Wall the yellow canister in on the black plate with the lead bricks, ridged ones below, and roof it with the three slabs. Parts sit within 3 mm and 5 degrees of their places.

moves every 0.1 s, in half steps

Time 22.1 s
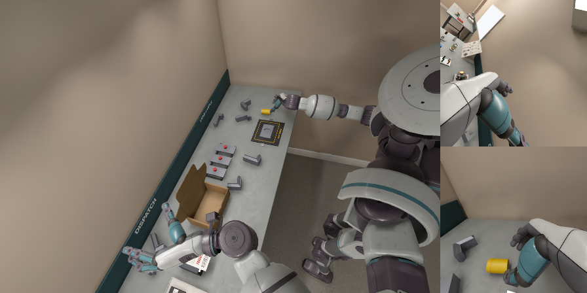C550 R548781555448582524542500591061t521517653i533599655m509599654e673751480 L426644304423514562561490579119t521514652i530370654m506370654e547650200

hold
hold
hold
R493500503497498493500
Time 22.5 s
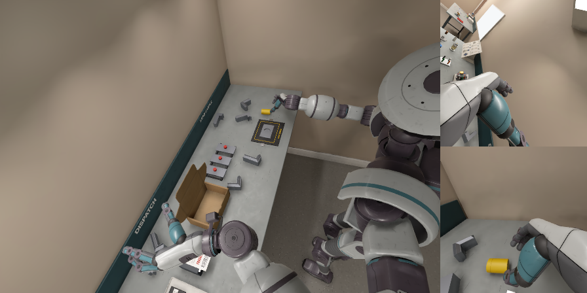C550 R548781555448582524542500591061t521517653i533599655m509599654e673752480 L426644304423514562561490579119t521514652i530370654m506370654e547650200

R483500507495496487500
R476498510491496482500
R474502510488496477500
R471502514489494472500
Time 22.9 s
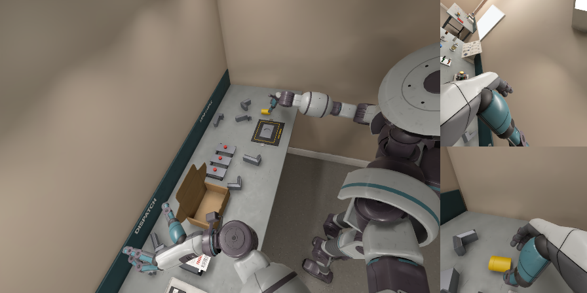C550 R544781557460590517539500592061t521517653i533599655m509599654e664750484 L426644304423514562561490579119t521514652i530370654m506370654e547650200

R468502513487494468500
R466504512485492467500
R462506513486492465500
R465512514485492463500
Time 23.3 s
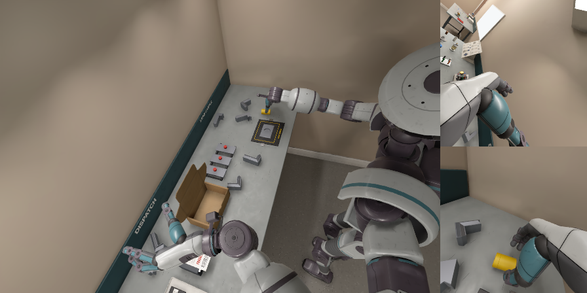C550 R538783559483598506534500594061t521517653i533599655m509599654e648746489 L426644304423514562561490579119t521514652i530370654m506370654e547650200

R468516511485494463500e413472524
R478522509488494464500
R485528506490492465500
R491526504489492468500
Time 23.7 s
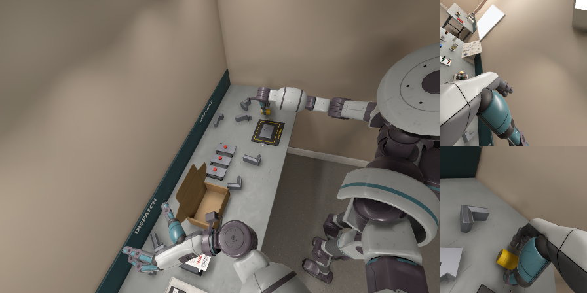C550 R535788560509600497529500596061t521517653i533599655m509599654e631741493 L426644304423514562561490579119t521514652i530370654m506370654e547650200

R494524500491494471500
R496522500492496475500
R496522500496496478500
R496520501496496484500
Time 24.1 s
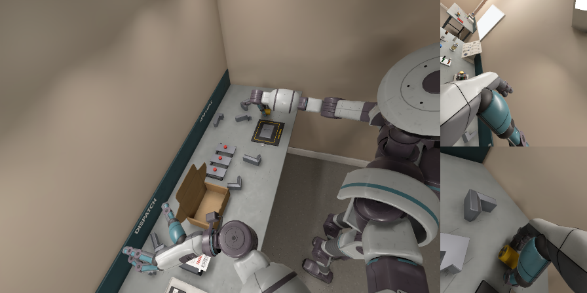C550 R535793560526596493526500596061t521517653i533599655m509599654e620738493 L426644304423514562561490579119t521514652i530370654m506370654e547650200

R498520501497496488500
R501512502
hold
R500502500500500500500
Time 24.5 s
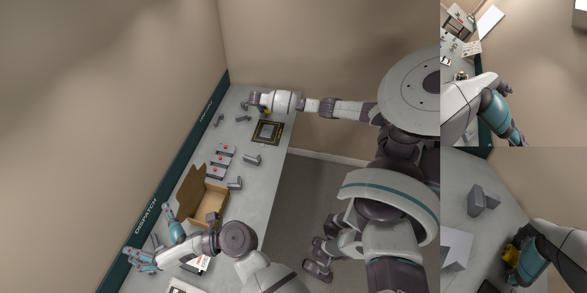C550 R535795560530595493525499597061t521517653i533599655m509599654e617738492 L426644303423514562561490579119t521514652i530370654m506370654e547650200

Rt500503500i500498500m500498500
Rt500506500i500495500m500495500
Rt500506500
Rt500505500i500495500m500495500
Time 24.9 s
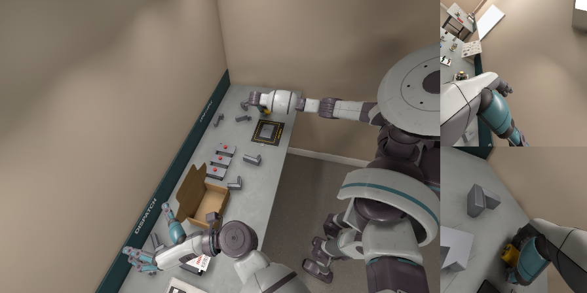C550 R535795560530595493525499597054t521522653i533596655m509595654e617738492 L426644304423514562561490579119t521514652i530370654m506370654e547650200

Rt500504500i500495500m500495500
R499502498i500495500m500495500
Rt500503500i500494500m500495500
Rt500503500i500494500m500495500
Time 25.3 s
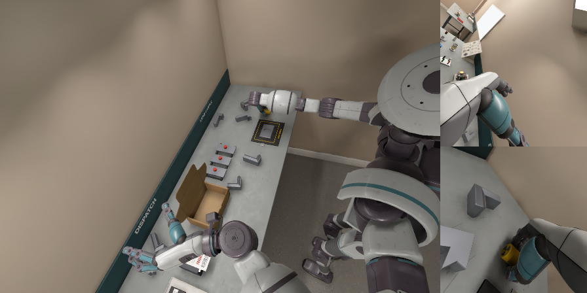C550 R535795560530595493525499597045t522525653i533592655m509590654e617738492 L426644303423514562561490579119t521514652i530370654m506370654e547650200

Rt500503500i501494500m500495500
Rt500504500i501494500m500495500
Rt500504500i500493500m499500500
Rt499500500i500493500m500501500
